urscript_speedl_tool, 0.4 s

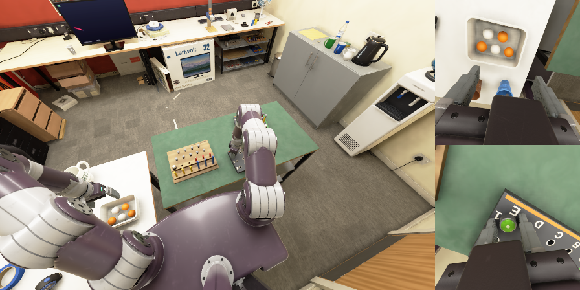R 117 898 519, -1 100 0, 46 1 89, 40. L -514 709 168, 0 100 0, 92 0 38, 94. Base. Camera 1699, 0 83 55, 100 0 0

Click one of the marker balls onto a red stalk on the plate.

speedl(in_tool([-0.002, 0.000, -0.015, 0.00, 0.00, 0.00]), a=5) # right
rq_move(168) # right
speedl(in_tool([0.000, 0.000, 0.000, 0.00, 0.00, 0.00]), a=5) # left
rq_move(0) # left
set_base([0.000, 0.000, 0.000])
